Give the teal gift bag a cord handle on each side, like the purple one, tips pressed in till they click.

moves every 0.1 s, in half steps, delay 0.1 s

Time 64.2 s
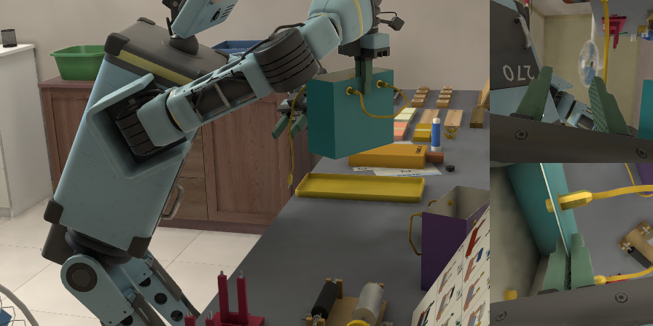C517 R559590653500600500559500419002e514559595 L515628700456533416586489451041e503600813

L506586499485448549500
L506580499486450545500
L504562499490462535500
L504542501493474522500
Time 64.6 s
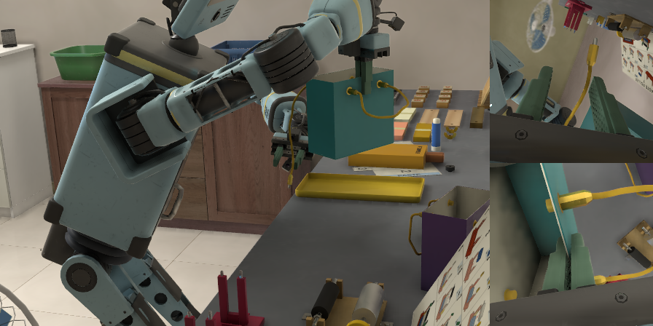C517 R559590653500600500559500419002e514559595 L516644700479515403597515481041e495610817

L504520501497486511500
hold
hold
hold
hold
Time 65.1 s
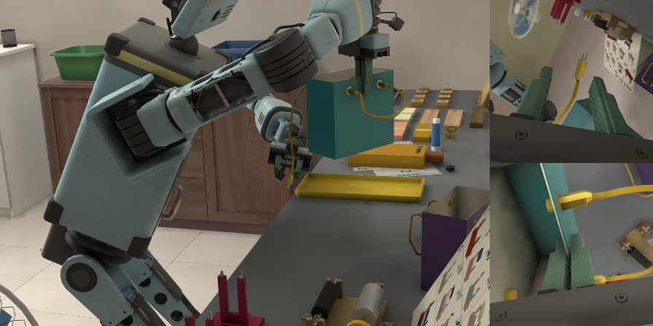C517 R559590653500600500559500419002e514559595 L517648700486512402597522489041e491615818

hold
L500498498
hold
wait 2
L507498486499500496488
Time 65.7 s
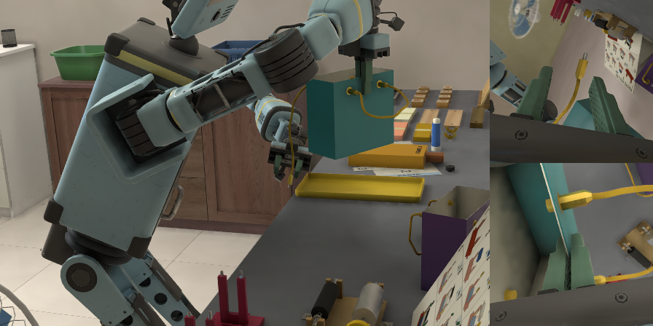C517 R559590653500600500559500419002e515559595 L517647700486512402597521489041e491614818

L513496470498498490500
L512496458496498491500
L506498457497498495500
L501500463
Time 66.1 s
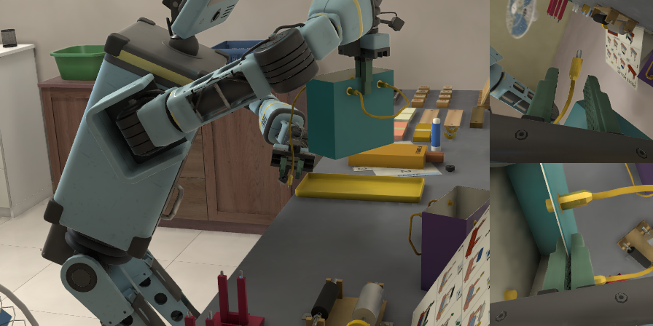C517 R559590653500600500559500419002e515559595 L519647692488510401598516489029e496618813

L499502471
L498502484
hold
L500500500
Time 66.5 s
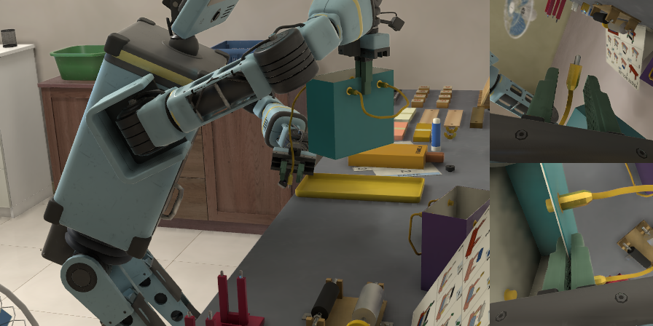C517 R559590653500600500559500419002e514559595 L519647688488510401598515490029e499620811

L500500500500500500472
hold
hold
hold
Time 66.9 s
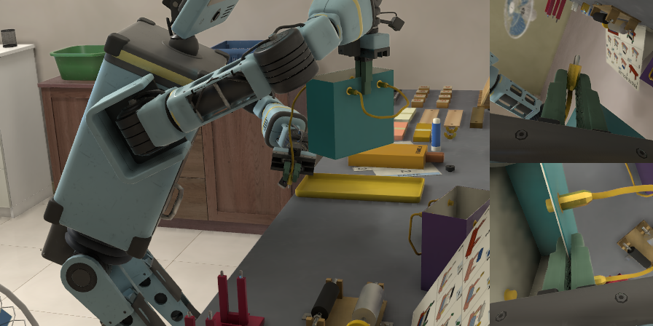C517 R559590653500600500559500419002e514559595 L519647688488510401598515490011e499620811

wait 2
L507492513503508489500
L514480525506518476500e514458505
L523468542509530461500e518440506
L532460554510538450500e519438504
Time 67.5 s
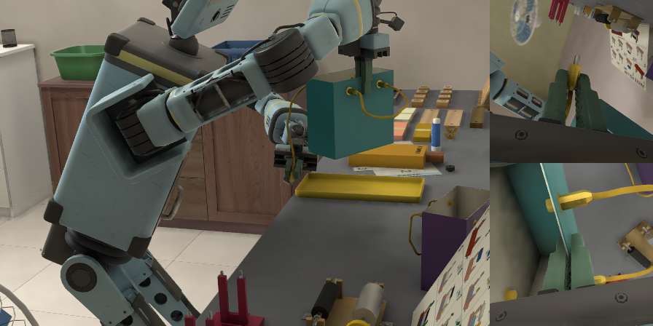C517 R559590653500600500559500419002e514559595 L521644691481515403598504481011e501612812

L537456561513544443500e520440499
L537452559512546441500
L536450553512546441500
L534450547512546441500
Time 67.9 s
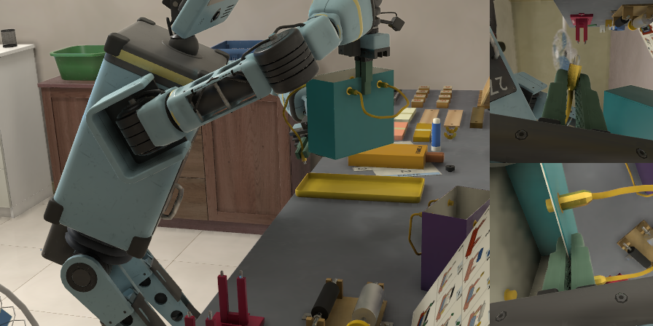C517 R559590653500600500559500419002e514559595 L528635703463532413584472454011e504603812

L534448537512546441500
L532448529512546441500e531448474
L530446523514546441500e528442473
L529444516514546441500
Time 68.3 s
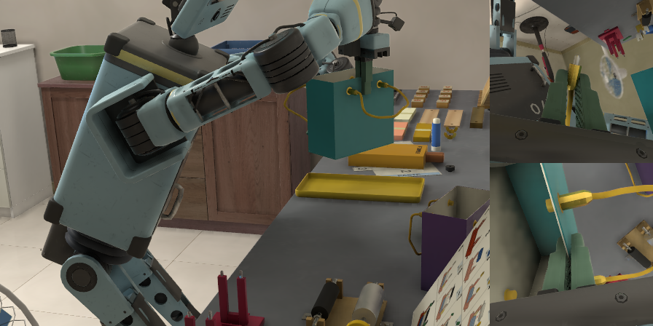C517 R559590653500600500559500419002e515559595 L535624711456558431545448427011e509593808

L529442507512546441500
L528442504512546441500
L528440497512546441500
L527438493512546441500e513444468
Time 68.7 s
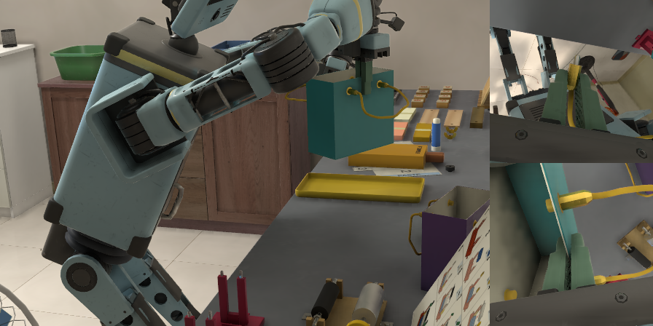C517 R559590653500600500559500419002e514559595 L541611714468582452493447415011e515582801

L528436487511544442500e507444471
L529434483511544442500e507448469
L531432468513544443500e512450458
L533432451511542446500e516450447
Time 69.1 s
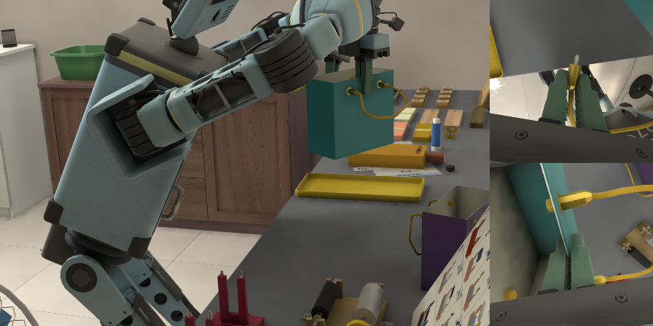C517 R559590653500600500559500419002e514559595 L548595710497595468440473424011e518568791

L531444435508532457500e518458440
L528454429505522470500e518464438
L519470442504514483500
L511482462502508491500
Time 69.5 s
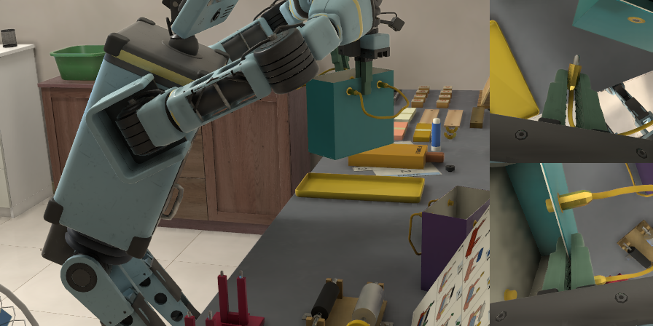C517 R559590653500600500559500419002e515559595 L554585698517595473422496438011e521561781

L506494482499502496500
hold
hold
hold
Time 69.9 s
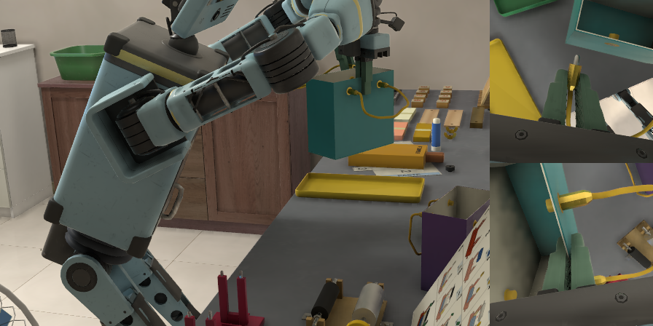C517 R559590653500600500559500419002e515559595 L556582693520594473419500441011e522559776

hold
hold
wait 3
L489508490
L481516480500502498500
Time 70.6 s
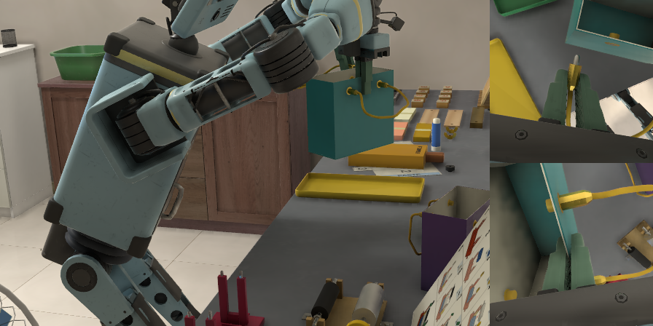C517 R559590653500600500559500419002e514559595 L555582693520594473420500441011e522559776

L474520471499502496500
L474520469499502496500
L485514473
L497508478
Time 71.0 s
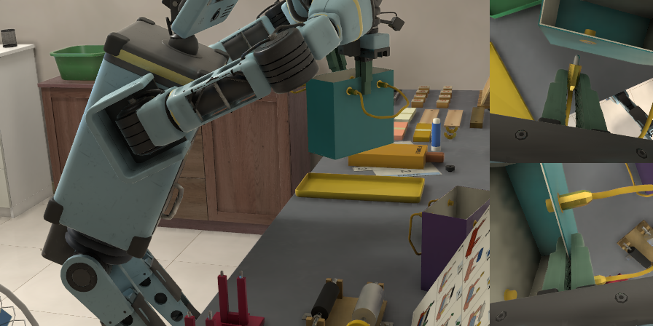C517 R559590653500600500559500419002e514559595 L550587686522594472419502442011e523560773

L504502485
L506500490
L505498495
L503500495
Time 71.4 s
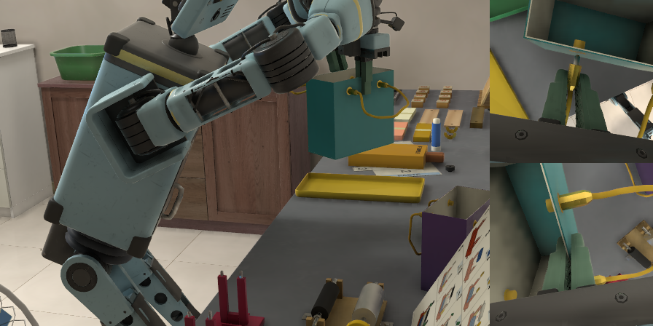C517 R559590653500600500559500419002e514559595 L551587684522594472419501442011e524560771

R497498505500498500500 L504498493
R496498509502496500500 L505498488498500499500
R495498514504494501500 L503496487495500497500
R493498520506492501500 L502494481493500498500
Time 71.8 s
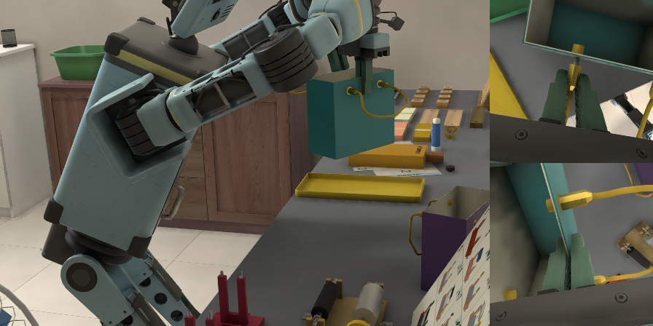C517 R559590653500600500559500419002e514559595 L552587683522594472419502441011e525560770

R492498527 L501494477491502498500
R491498531506492501500 L502494473
R490498533 L501492469491506496500
R488498536508492500500 L501492463489506497500
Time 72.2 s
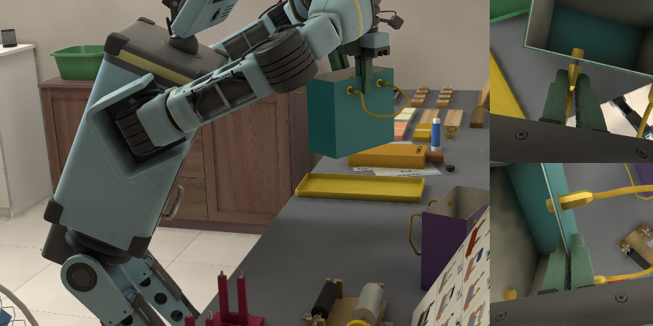C517 R559590653501600501560500420002e515559595 L552587683522593473420502440011e525559770

R489500538 L501494463
L501496463489508497500
hold
hold
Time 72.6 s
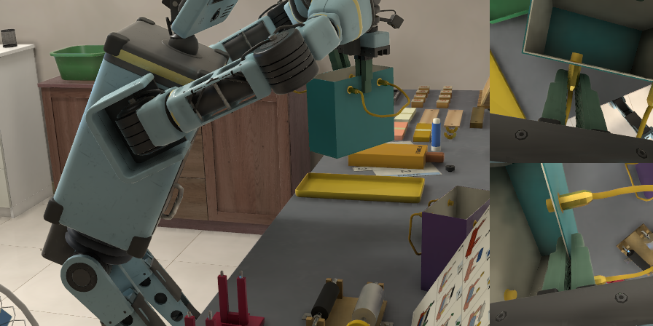C517 R559589653501600502561501421002e514559595 L552586682523593472420502440011e525559769

hold
R489502531505496503500 L500500473491508498500
R489502523503496503500 L499502480493510498500e500498498
R494504516500498502500 L501504487496508499500
R496502509500500502500 L501504494498504499500
R499502502500502500500 L501504498500502500500
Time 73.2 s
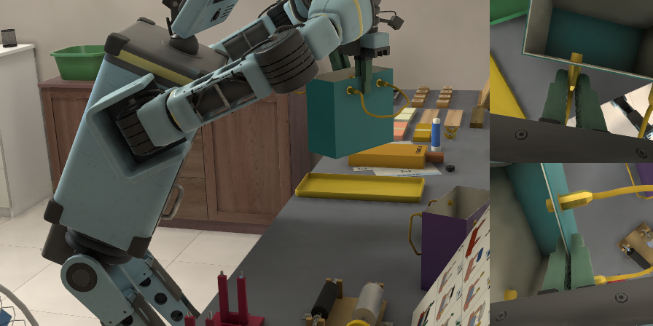C517 R559590653500600501560501420002e515559595 L552587682522593472419502442011e524558769

R501502496498504500500 L500504502502500500500
hold
hold
hold
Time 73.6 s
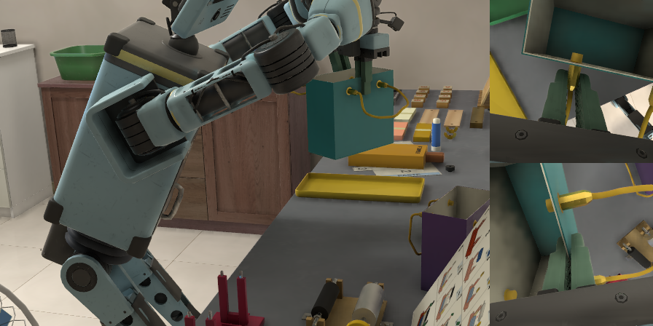C517 R559590653500600500559500419002e515559595 L553587682522593472419502442011e524559769

L498500500
R500498500500500500500 L500500498500500500519
hold
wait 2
R500500500 L499496502
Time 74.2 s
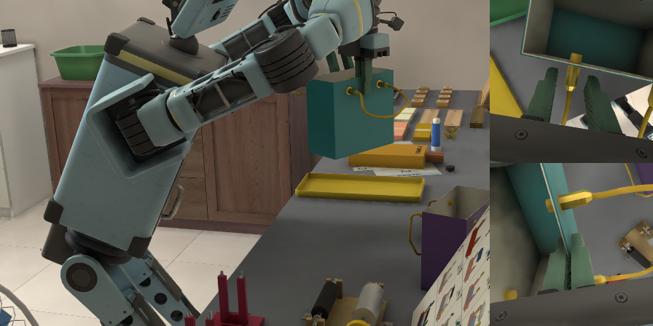C517 R559590653500600500559500419002e515559595 L553587682522593472419502442030e525559769

L495484505
L491470513500500502510
L480460529503500503500
R499500502 L469456551508500506500
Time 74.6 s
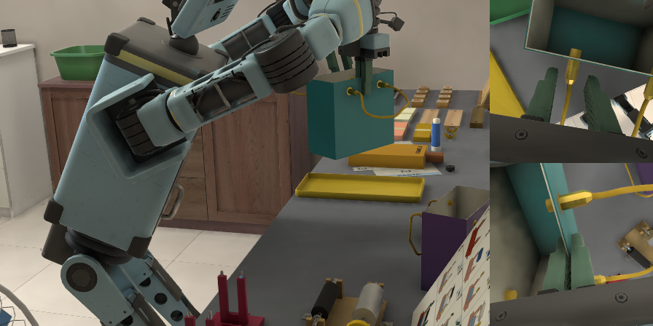C517 R559590653500600500559500419002e515559595 L551583684521594473419501442039e523556771

R498512511 L458462572513500509500
R497528523 L449472585515500513500
R497550540500502500500 L449478587515500513500e471488548
R496566550500504500500 L453482579515500513500e471488542
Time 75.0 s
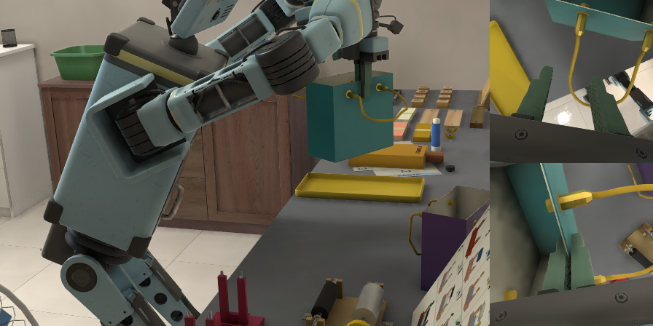C517 R558595656500600500559500419002e516562597 L541575700514597481419501442040e517553780

R497578554 L465486558513500509500
R496584550502502501500 L478490536508500506500
R496588542e517536519 L490496517
R497588532
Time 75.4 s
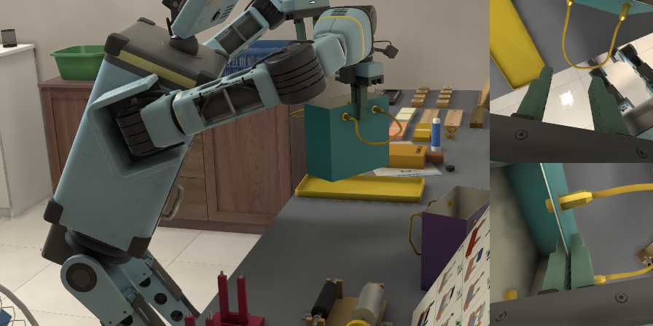C517 R558612668500600500557500418002e521569602 L535573711509599488419500442040e514553785

R499588521500502500500
R500588510
R501586504 L500500500
R500584502
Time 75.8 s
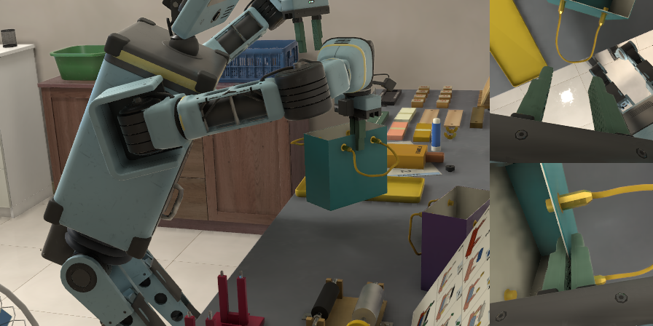C517 R557629672500600500556500417002e523577603 L535573711509599488419500442040e514553785

R500572500
R500556500
R500536500
R500522500
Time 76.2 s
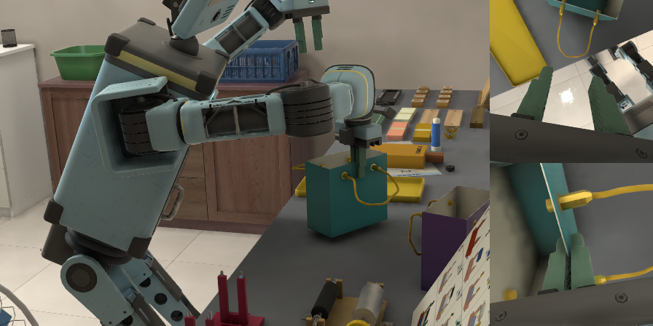C517 R557645672500600500556500417002e524585603 L535573711509599488419500442040e514553785

R500508500
R500504500500500500537
hold
hold
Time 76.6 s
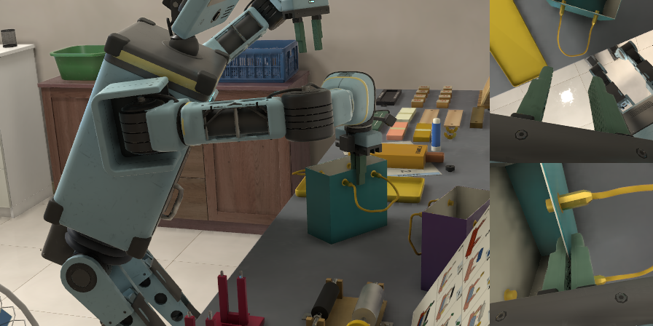C517 R557648672499600500556500417002e524587603 L535573711509599488419500442040e514553785

hold
hold
hold
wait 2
R500484500e498484500
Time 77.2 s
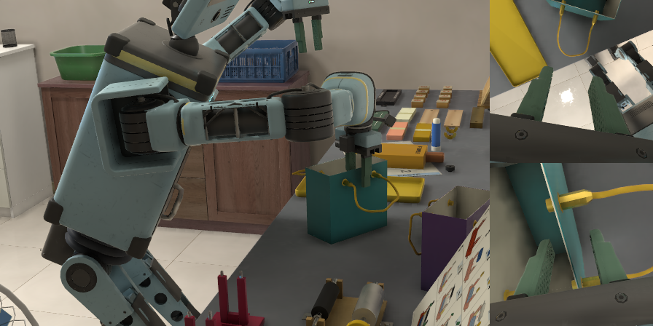C517 R557649672500600500556500417039e524587603 L535573711509599488419500442040e514553785

R500466500
R498448500
R498440499
R496430493
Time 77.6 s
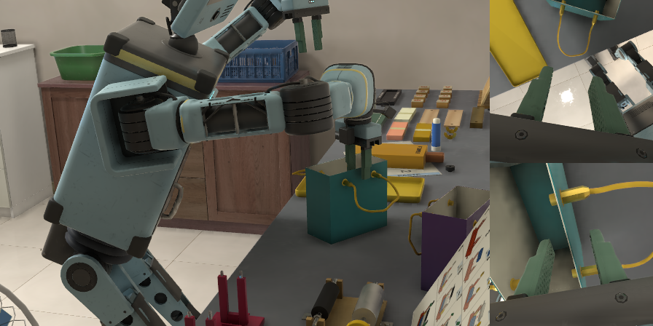C517 R557640672500600500556500417039e523581603 L535573711509599488419500442040e514552785

R492424485
R483422471
R477424458
R475430455
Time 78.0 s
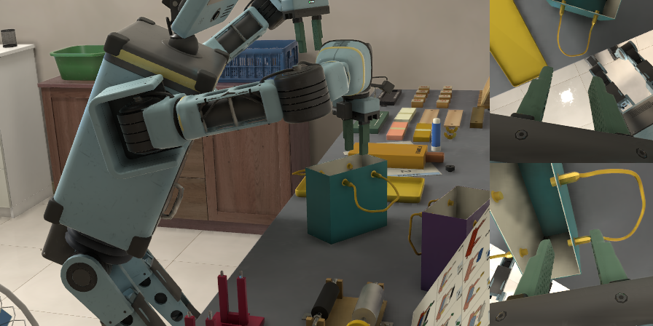C517 R555624667500600500556500417039e520573597 L535573711509599488419500442040e514552785

R477438458e476466461
R484454469
R489470480
R496486491
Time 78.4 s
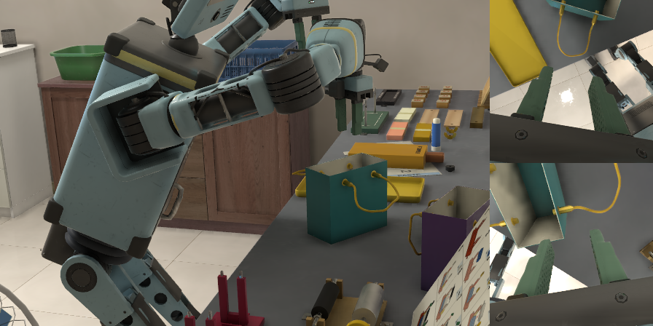C517 R551613660500600500556500417039e517568591 L535573711509599488419500442040e514553785

hold
R500500500
hold
hold
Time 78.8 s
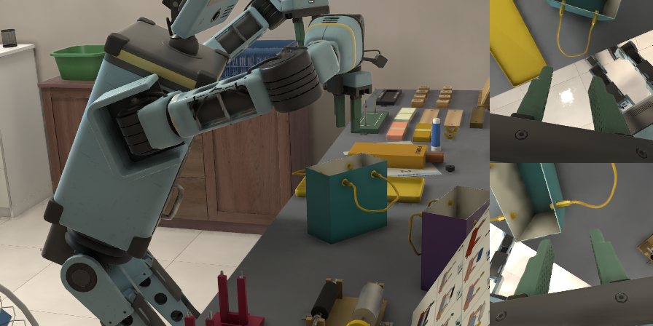C517 R550611658500600500556500417039e516567591 L535573711509599488419500442040e514552785

hold
hold
hold
hold
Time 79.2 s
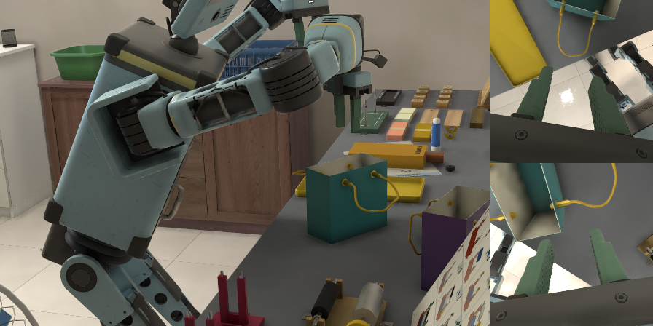C517 R550611658500600500556500417039e516567591 L535573711509599488419500442040e514552785

hold
hold
hold
hold
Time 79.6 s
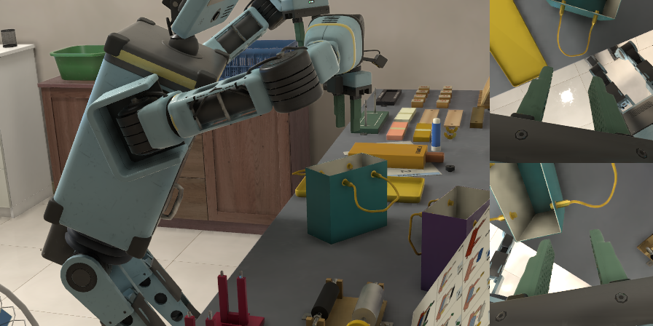C517 R550611658500600500556500417039e516567591 L535573711509599488419500442040e514552785

done
